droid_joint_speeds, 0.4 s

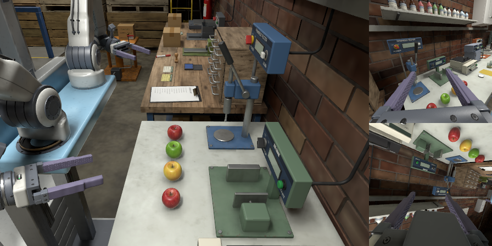R joints 97 34 142 52 83 -4, 456 -326 1220, 85 51 -15, -53 84 -12, 80. L joints 93 28 145 54 91 5, 470 309 1267, 83 -55 -7, -56 -83 -2, 80. Torso joints 895. Camera 653 -716 1597, 0 84 -55, 100 0 1

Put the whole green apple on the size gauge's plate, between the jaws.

[-0.82, -0.22, -0.06, -0.15, -0.39, 0.02, 0.00, 0.00, 0.00, 0.00, 0.00, 0.00, 0.00, 0.00, 0.000]
